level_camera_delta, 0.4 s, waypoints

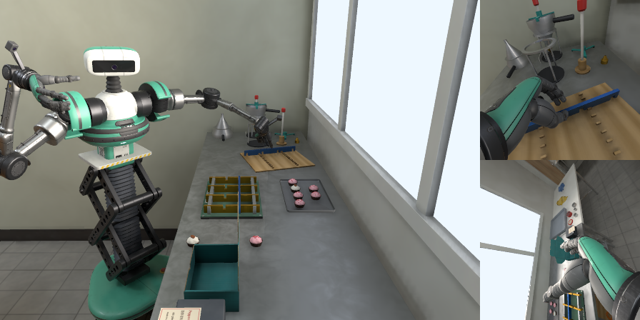R -502 164 1064, 100 4 8, 5 40 -92, 96, tips 15 -12 123, 21 106 124, 4 106 125, -13 107 122, -28 104 102. L 164 602 1880, 38 90 23, 27 13 -96, 17, tips 15 -31 124, 24 -62 125, 6 -63 125, -10 -40 66, -21 -39 59. Base. Camera 660, 0 35 94, 100 0 0

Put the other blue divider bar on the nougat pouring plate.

R500500500 L498510499500500500501t500500500i500500500m500500500r500500500l501500500 B500500500
